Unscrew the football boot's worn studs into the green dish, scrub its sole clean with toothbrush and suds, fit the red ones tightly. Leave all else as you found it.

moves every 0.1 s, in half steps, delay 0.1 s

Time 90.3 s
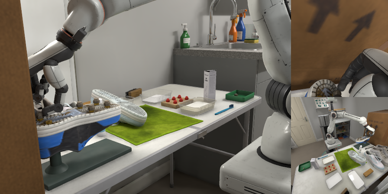C514 R433551420496600500402496480001t526549655i526581657m510562597r486559586l470557578e568468439

R500502500498456499500
R503502499498452499500t500514493i503487493m500500499
R501500498497446501500
R501500498497444501500t501515492i503485492m500500499r499500499l501500499
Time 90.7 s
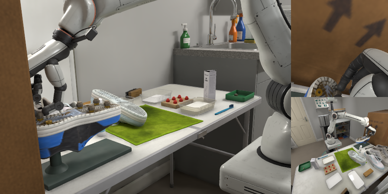C514 R433551420497600499415497447001t525549655i527581657m510562596r486559586l469557578e562471442

R503500499498442499500
R503500499498448499500t501516492i502485492m500500499r500501499
R503500499498468499500
R503500499498490499500t502518491i503484491m500500498r500501499l500501499
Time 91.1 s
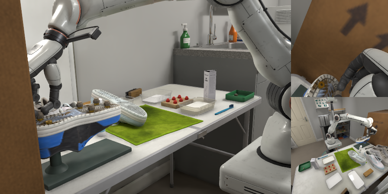C514 R433551419497600498439497421001t525549655i526581657m510562595r486559585l470557577e553476444

hold
Rt502519490i503482490r500500499
R504500500498496499500
R505500499501474498500t502519489m500501498r500501498l501500498
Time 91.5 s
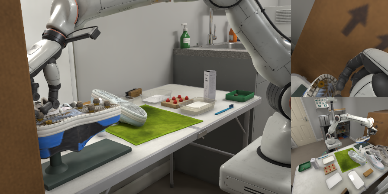C514 R432551419497600498440496420000t524550655i530580657m510562594r486559584l469558576e553476444

R504500498501454498500t502517491i498484491m500501497r499501497l501501497
R504500498499444497500t502515492i497486493m500501497r499501497l500501497
R504500498498446499500t502513493i498488494m500501498r500501498
R503500499500468500500t502513493i500489494m500500498r500501498
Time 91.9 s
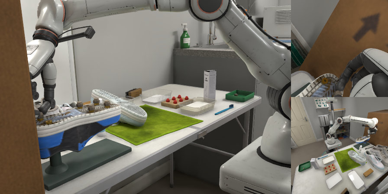C514 R433551419498600497475497403002t524549655i527581657m510564590r486560580l469559573e540487446

Rt502512494
Ri501490495
Rt502511494i501491495
Rt502508496i501493497
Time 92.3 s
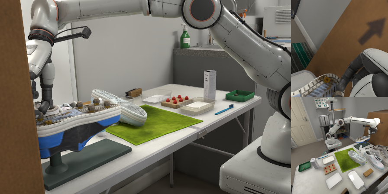C514 R433551419499600497479497402002t524549655i526581657m510564589r486561580l469559572e539489446

Rt501503499i501498499
R502498501500504500500t500499500i500501500
R501494503500524500500i500502500
R502490504500548500500t500498500i500503500
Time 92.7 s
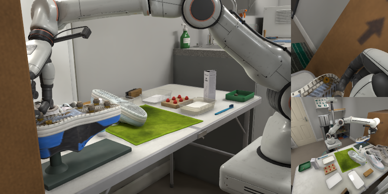C514 R433552419499600497476497403003t524548655i526581657m510564589r486561580l469559572e539489446

R505488503502564501500t500497500i500503500
R505490503502572501500t500496500i499506500m500499506r500498505l501498503
R503494502501572503500t500498500m500498510l501496505
R504496500501566503500m499498511r500496506l501498507
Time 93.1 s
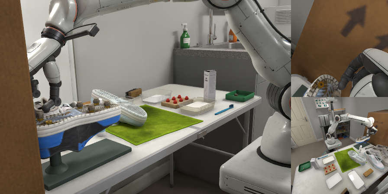C514 R433550420499600498434498425009t524545655i525587657m510563593r486559582l469558574e552477445

R504496500502558504500t500501500m499500508r500498507l501499505
R504494500502554504500m499501506r500499506
R504494500502550504500m500500503r500501505l501500502
R503496499502546501500m500500502r500500503l500500502
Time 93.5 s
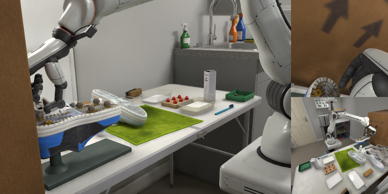C514 R433550420497600498407497464009t524545655i525589657m509562604r486557591l470556581e566469440

R503496499502542501500r500500503l500500503
R503496499503540502500
R504496500503540502500l501500502
R504500500502542501500m500500501
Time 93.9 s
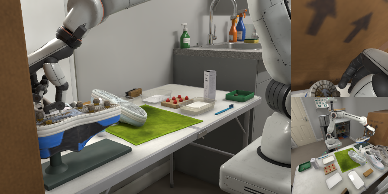C514 R433550420497600499401497490009t524545655i525589657m509561605r486557594l469556584e569467439

R503504499502544501500
R503504499503544499500
R503504499503546499500
R502500501503544502500
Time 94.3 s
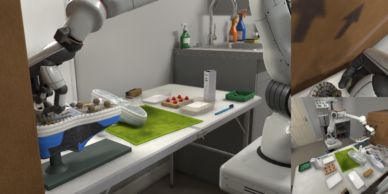C514 R434551420497600500404497528009t524545655i525589657m509561605r486557594l470556585e569468435

R502498501503528502500
hold
hold
hold
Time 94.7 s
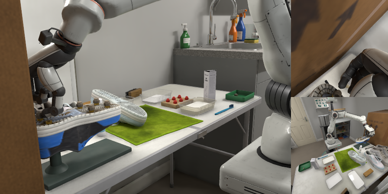C514 R434551420496600502408496539009t524545655i525589657m509561605r486557594l470556585e568468433

Rt500503500i500497500
Rt500505500i500494500
hold
Rt500499500i501494500
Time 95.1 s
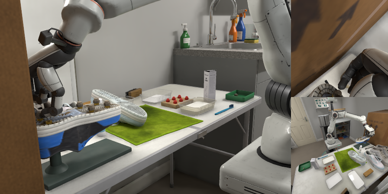C514 R434551420496600502408496539004t524548655i525585657m509561605r486557594l470556585e568468433

Ri501494499
Rt500500499i500498499
Rt501504498i501496497m500501498r500500498l500500499
Rm500500496r500500496l500500497
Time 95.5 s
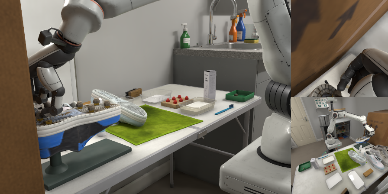C514 R434551420496600502408496539003t524547655i526582657m509561605r486557594l470556584e568468433

R503500499500498500500i501496498m500500496r500500496l500500496
R503500499500480500500t500504499m500500496r500501496l501501497
R501500498498458499500l501501498
R501500498498450499500m500500498r500501498l500501498
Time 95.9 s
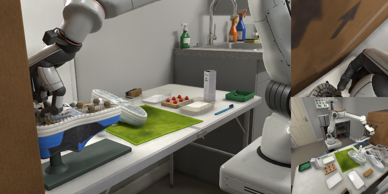C514 R434551420497600502404496529002t524549654i526582657m509562600r486557589l470556580e568468434

R500500500500452500500
R500500500499454502500
R500500500497458501500
R501500498497460501500
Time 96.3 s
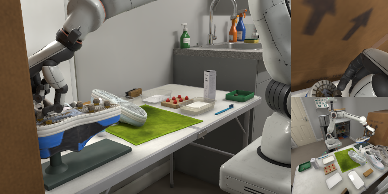C514 R433551420497600501400497494002t523549654i526582657m509562599r486558588l469557579e569467437

R501500498497458501500
R503500499497456501500
R503500499498454499500
R501500498498450499500
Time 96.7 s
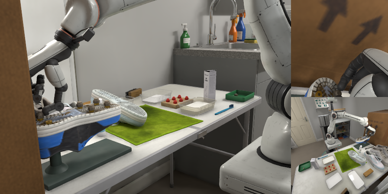C514 R433551420497600500407497462002t523549654i526582657m509562599r486558588l469557579e566469440

R501500498497444501500
R501500498497436501500
R501500498498432499500
R502500497498428499500
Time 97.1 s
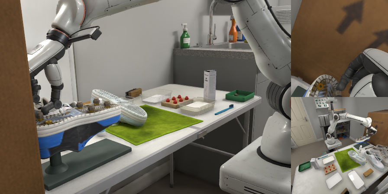C514 R433551419497600499433497426002t523548655i526582657m509562599r486558588l469557579e557473443

R502500497497426498500
R502500497498432496500t502505498m500501498r499501498l501500499
R503500499499442497500
R503500499499464497500t502506497i501495498m500501497r500501497l500500498
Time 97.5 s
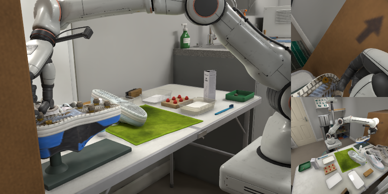C514 R433551419498600497483497401003t524548655i526582656m509563597r486559586l470557578e537490446

R504500500499486497500t501507497i500494498m500500497l500501498
Rt501508497m500500497r500501497l500501498
R504500500t501509496i501493497m500500497l501501498
Rt501507497i501494498
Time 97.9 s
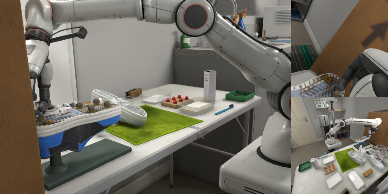C514 R433551419499600497490497401003t524548655i526581657m509563593r486560583l469558575e535494447

Rt500503499i500498499m500500501r500500501l500500501
R504498500501504498500t500499500i500501500
R503494502501524498500
R503490502500548500500t501497500i500502500
R504488505501564503500t500496500i499505500m500500502r500499501l500499501
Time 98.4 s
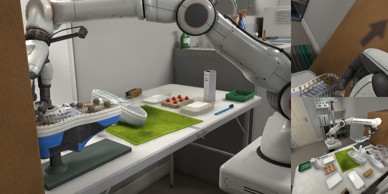C514 R433551419500600497478497403004t524547655i526582657m509563594r486559584l469558576e540487446

R503492507501574503500t500498500i499506500m500500503r500498504l501498504
R504494505501576503500m500502505r500497505l501498505
R505494503502572504500m500502505r500498505l501499505
R505494503502566504500m500500503r500500503l501499503
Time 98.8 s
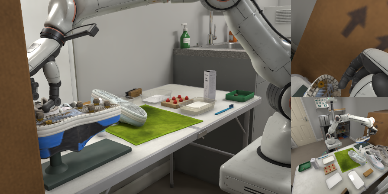C514 R433550420499600497436497423010t524544655i525588657m509563597r486557588l469556580e553476444

R505496503502560504500m500500503r500500503l500500503
R503496502501554503500i500499500l500500502
R504496500502550501500m499500503r500501502
R504496500503546502500
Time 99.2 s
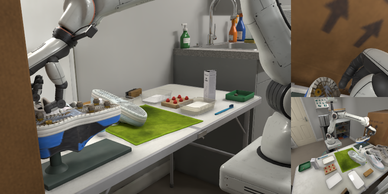C514 R433550420498600498409497459010t524545655i525589657m509564601r486556592l469556584e565469441

R503496499503544502500m500499502
R502496501503542502500m500499502
R502498501502542501500
R504502500502544501500
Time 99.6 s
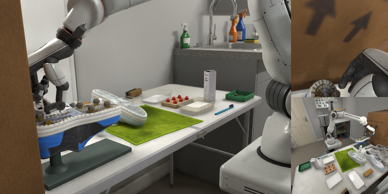C514 R434550420497600499400497492010t524545655i525588657m509563604r486557593l469556584e569467438

R504504500503546502500
R503504499504550500500m500500501
R502502501503550499500
R502500501502534501500
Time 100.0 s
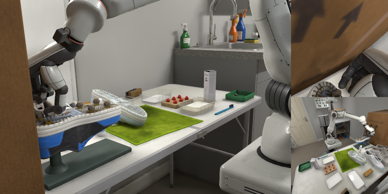C514 R434551420497600501404497526009t524545655i525588657m509562605r486557593l469556584e569468435

hold
hold
hold
Rt500502500i500498500
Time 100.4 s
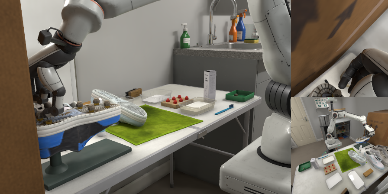C514 R434552420497600501409496540009t524545655i525588657m509562605r486557593l469556584e568468433

Rt500505500i501494500
hold
R502498501500502500500t500504500i501494500
Rt500499500i500498499
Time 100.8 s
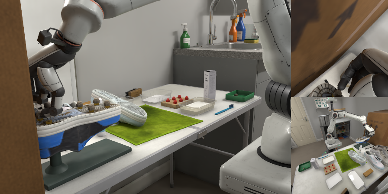C514 R434552420497600502409496540003t524549655i526584657m509562605r486557593l469556584e568468433

Rt500502498i500496497m500500498r500500499l501500499
R502498501500498500500m500500496r500500497l501500497
R500498500500482500500t501503498i501496498m500500495r500500496l501500496
R501498498500460500500m500500496r500500496
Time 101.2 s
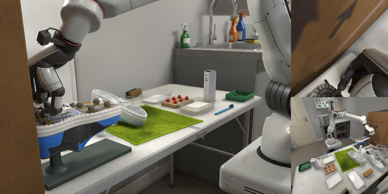C514 R434552420497600502407497536002t524549654i526582656m509562601r486557590l470556582e568468434

R501498498500450500500m500500497r499501497l500501497
R501498498499452502500t500504499i500496499m500500498r499501498
R501500498497454501500m500500497r500501498l500501498
R500498500497456501500t500504499i501495498m500500497r500501497l500501498
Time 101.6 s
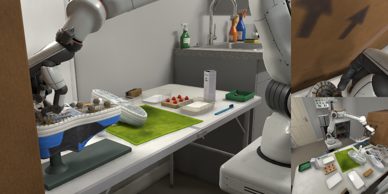C514 R433551420497600501400497500001t524550654i526582656m509562598r486558587l470557579e569467437

R500498500497458501500t501505498i501494497m500500497r500501497l500501498
R502500501497458501500t501506498i501493497m500500497r500501497l501501498
R503500499498458499500t501507497m500501497l501500498
R501500498500456500500i502492497m500501497r499501497l500500498
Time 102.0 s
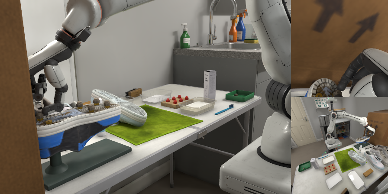C514 R433551420497600500404497473001t524550654i526582657m509562594r486559584l469558576e568468439

R501500498497450501500
R501500498497446501500t501509497i501491496m500500498r500501498l500501498
R501500498498440499500i501491496m500501498r500502498
R502500497498434499500
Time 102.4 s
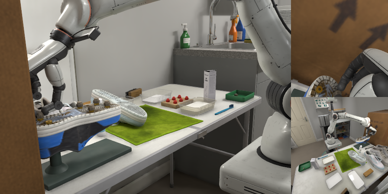C514 R433551420497600499421497439001t524550654i526581657m509563591r486560581l469559574e561471442

R501500498498426499500
R501500498499424497500
R504500498499428497500
R504500498499438497500
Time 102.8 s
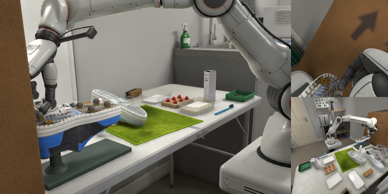C514 R433551419498600498471497404002t524549655i526581657m509564590r486561580l469559573e542486446

R503500499499462497500
R503500499499486497500
hold
hold
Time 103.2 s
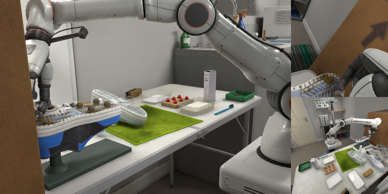C514 R433551419499600497489497401002t524549655i526581657m509564590r486561580l469559573e535493447

Rt501505497i501495497m500500499r500500499l500500499
R503498502501504498500t500501500i500499500m500500499r500500499l500501500
R503494502501526498500t500499500i500501500m500500501r500500501l500500501
R503490502500550500500t500498500i500502500m500500501r500500501l500500501
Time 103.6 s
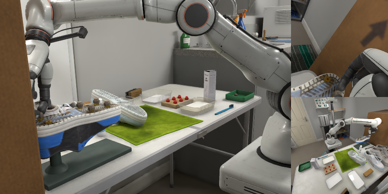C514 R433551419500600497485497401002t524549655i526581657m509564589r486561580l468560573e535493447

R505488503501568503500t500497500i500503500
R504492505501576503500t500497500i499504500m500500501l501499500
R505494503501574503500t500497500i499505500m500498507r500500504l501499502
R503496502502572504500t500499500m500499508r500497508l501497506
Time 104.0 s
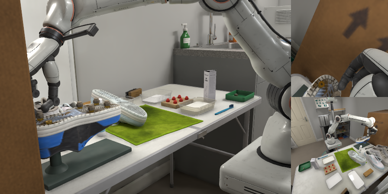C514 R433550419499600497434497425008t524545655i525586657m509563593r486561582l469558574e554476444

R504496500502566504500i500502499m500500509r500499506l501499504
R504496500502558504500m500499507r499501505l502497505
R503496502502552504500m500498505r500500503l501498504
R503496502503548502500m500500503r500500503
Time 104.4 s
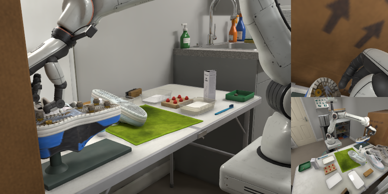C514 R433550420498600498409497458009t524545655i525588657m509562602r486560589l470555580e563470441

R504496500503544502500m500500502r500499502l500500502
R504496500503542502500r500499502l500501502
R504496500502542501500
R503500499502542501500r500499501
